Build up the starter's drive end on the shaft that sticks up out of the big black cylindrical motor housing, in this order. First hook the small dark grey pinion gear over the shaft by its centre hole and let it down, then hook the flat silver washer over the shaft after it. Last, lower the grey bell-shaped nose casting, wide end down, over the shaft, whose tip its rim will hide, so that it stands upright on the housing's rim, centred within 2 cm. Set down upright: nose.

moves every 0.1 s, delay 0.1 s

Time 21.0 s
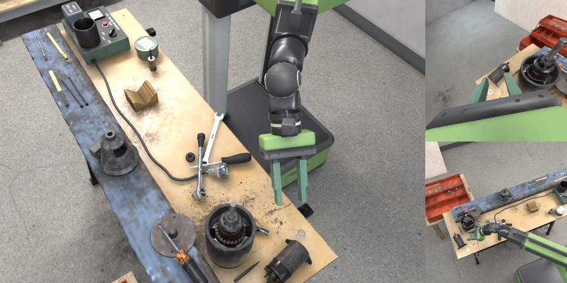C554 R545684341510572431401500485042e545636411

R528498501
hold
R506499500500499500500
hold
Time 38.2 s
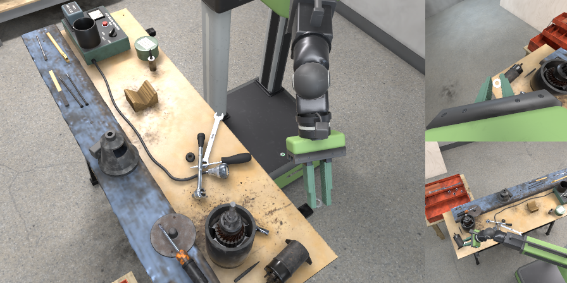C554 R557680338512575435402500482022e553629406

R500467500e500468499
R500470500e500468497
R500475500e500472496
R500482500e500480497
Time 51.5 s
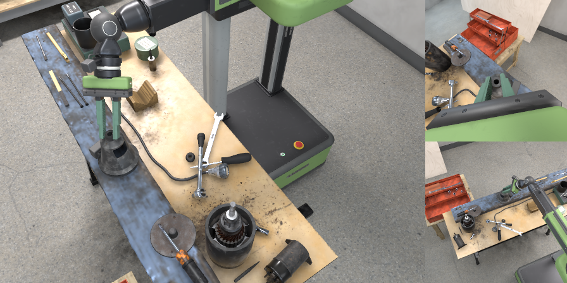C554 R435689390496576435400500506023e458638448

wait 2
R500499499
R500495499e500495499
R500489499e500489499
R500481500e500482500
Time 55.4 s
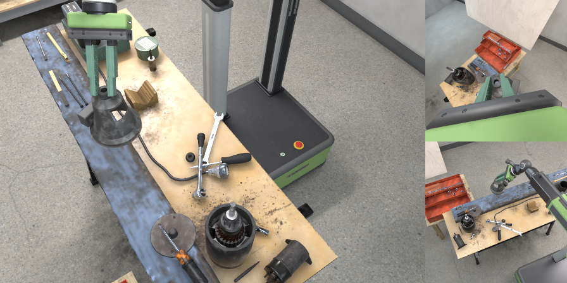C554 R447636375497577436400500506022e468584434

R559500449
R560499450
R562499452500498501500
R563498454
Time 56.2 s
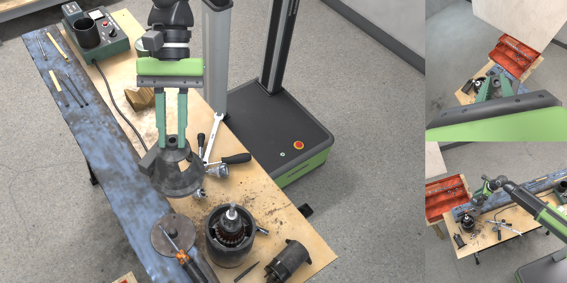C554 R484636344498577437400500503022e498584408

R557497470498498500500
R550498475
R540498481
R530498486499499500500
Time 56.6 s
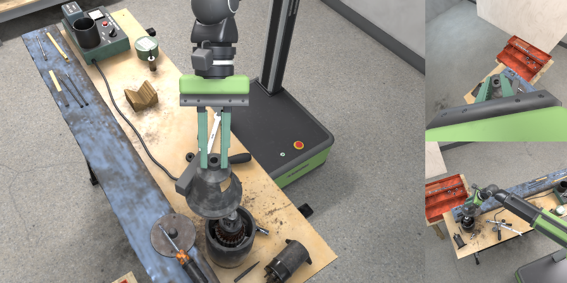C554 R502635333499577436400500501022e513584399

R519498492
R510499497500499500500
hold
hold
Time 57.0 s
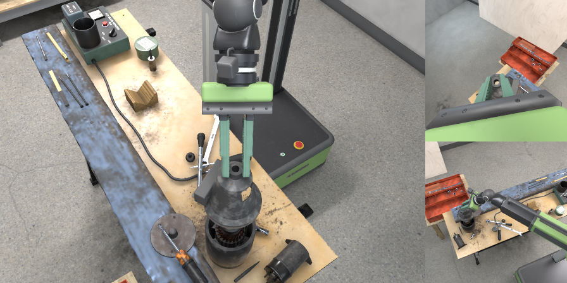C554 R509635329500576435400500500022e519584396

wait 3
R500501500
R500506500e500508501
R500514500e500515501
R500523501e500522500
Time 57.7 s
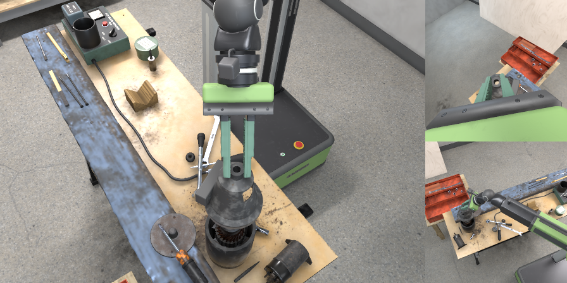C554 R510636329500576435400500500022e519584396

R500532501e500528498
R500536501e500531497
R501536501e501532497
R501535501e501532499
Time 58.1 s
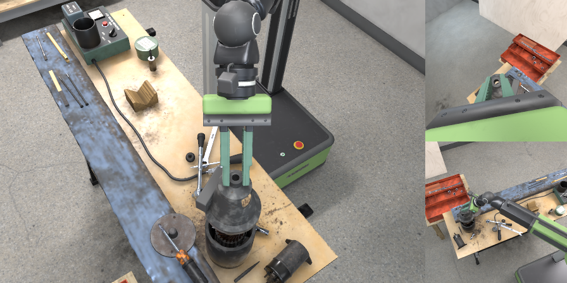C554 R509643329500577436400500500022e519592395

R500534501e501532500
R500534501e500532500
R500534501e500532500
R500533501e500532501
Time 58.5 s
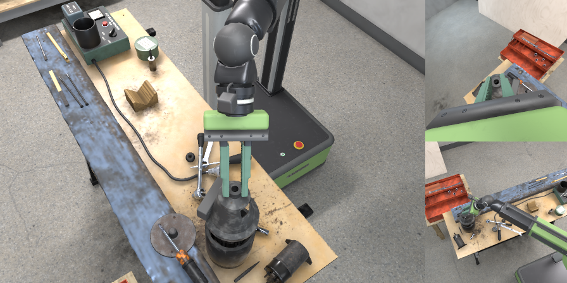C554 R510654329500577436400500500022e519602395

R500528501e500532504
R500520501e500525504
Re500515502
hold
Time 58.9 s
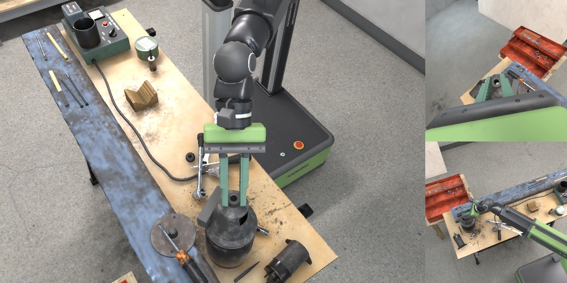C554 R510663329500576435400500500022e519611396

hold
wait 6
R500502500e500504501
R500504500e500506501
R500505500e500507500
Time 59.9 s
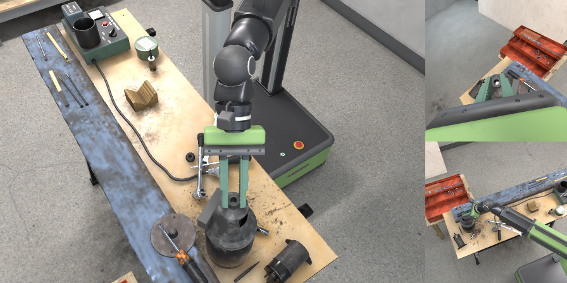C554 R510664329500576435400500500022e519613396

R500503501e500505500
Re501503500
hold
hold
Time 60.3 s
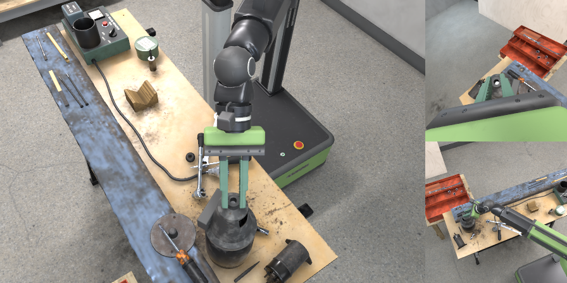C554 R510665330500576435400500500022e519614396

R500499500500500500500
hold
R500499499
hold
hold
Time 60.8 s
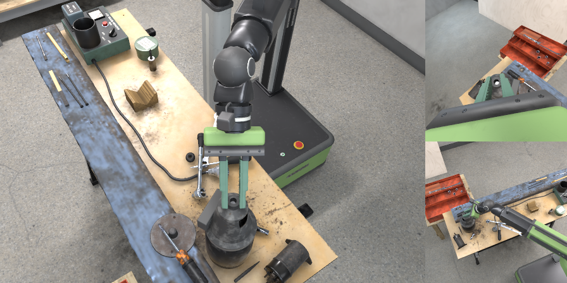C554 R510665329500576435400500500022e519614396

hold
R500501500500500500524
hold
hold
R500501500
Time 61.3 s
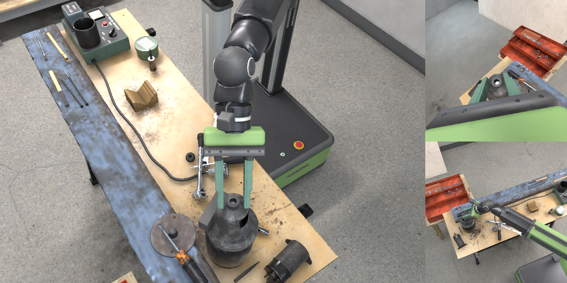C554 R510665329500576435400500500046e519614396

hold
hold
R500497509498500500534
R500492519495499500500
R500485534491499500500
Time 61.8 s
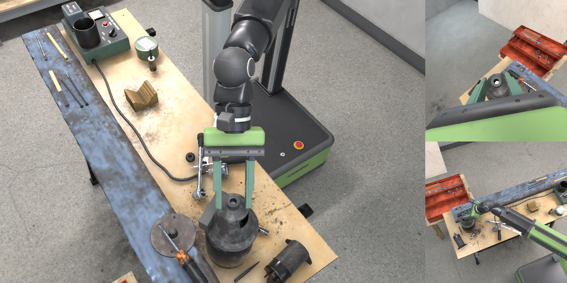C554 R510665330500576435400500500049e519614397

R499478545487499499500
R499475550486500499500
R499475549486500500500
R499478541488501500500
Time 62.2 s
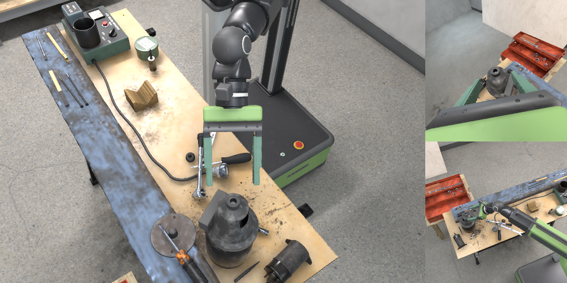C554 R510660341501568427400501499080e519614413

R500483532491501501500
R499489520
hold
R500498503499500500500
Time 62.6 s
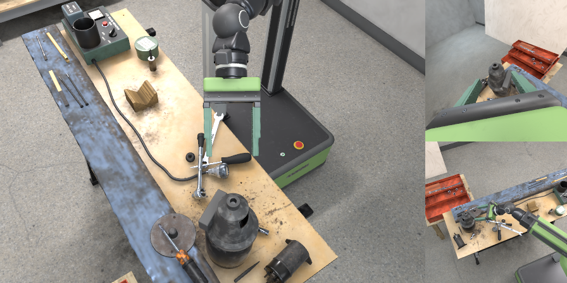C554 R509654353500559419400500500080e521614429

hold
hold
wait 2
R500504492502500500496
R501508482505499500500
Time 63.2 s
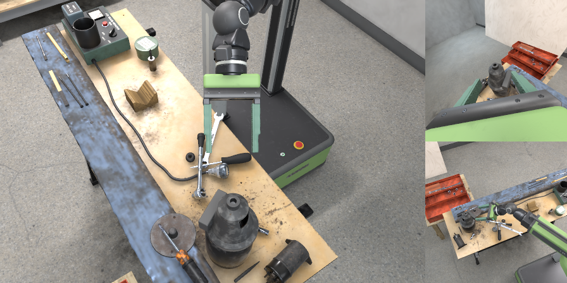C554 R509653353500558419400500500080e521614430

R501515469508499499496
R501519459511499499496
R500520457511500500500
R500519458511500500496
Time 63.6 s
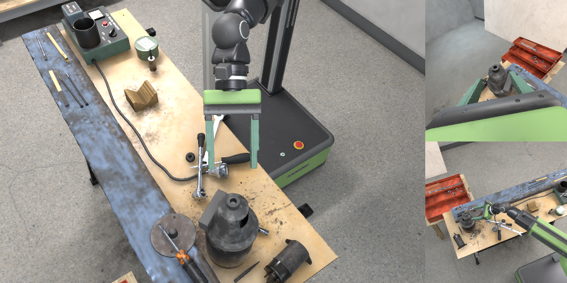C554 R510658345501565424400501499072e520614420

R501516464510501501500
R501513469508501501496
R501510476507501501500
R501508482505500501496
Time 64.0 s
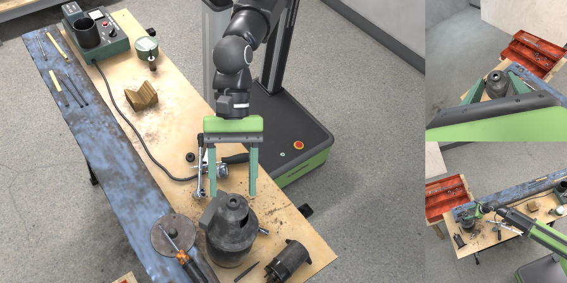C554 R509663333501572431400500499064e519614404

R500505489
R500503494502500500496
hold
R500500499500500500496
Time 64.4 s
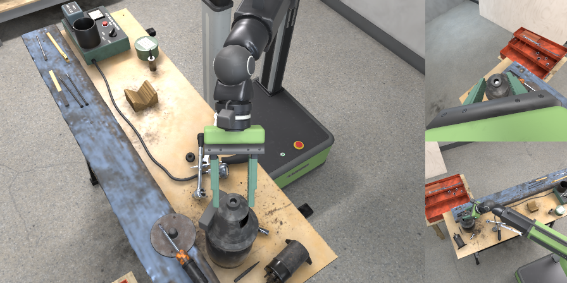C554 R510664330500575433400500500056e519614398

R500499500500500500500
R500499500500500500496
hold
R500500500500500500496
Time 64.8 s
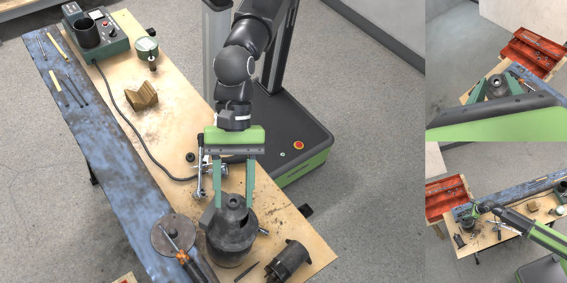C554 R510664330500575433400500500048e519614397

hold
R500500500500500500496
hold
R500500500500500500496
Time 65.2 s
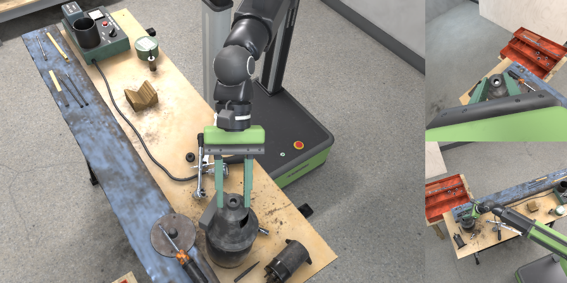C554 R510664330500575433400500500040e519614397

hold
R500500500500500500496
hold
R500500500500500500496
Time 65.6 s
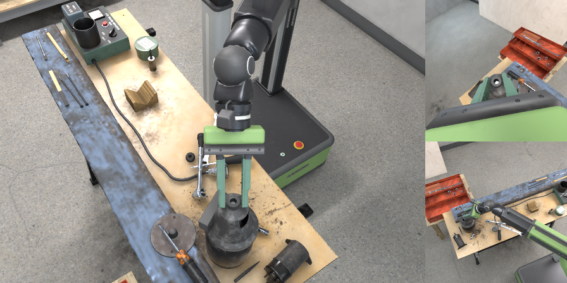C554 R509664330500575433400500500032e519614397

hold
R500500499500500500496
hold
R500500499500500500496
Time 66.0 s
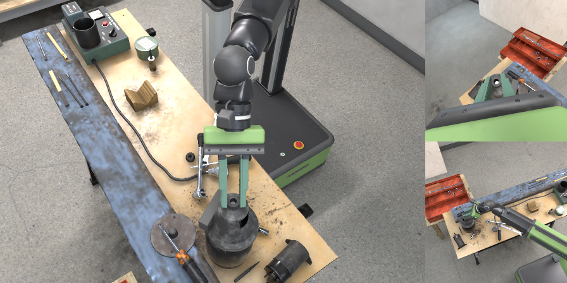C554 R509664330500575433400500500024e519614397

hold
R500500500500500500496
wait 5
R501500501
hold
hold
R500500501
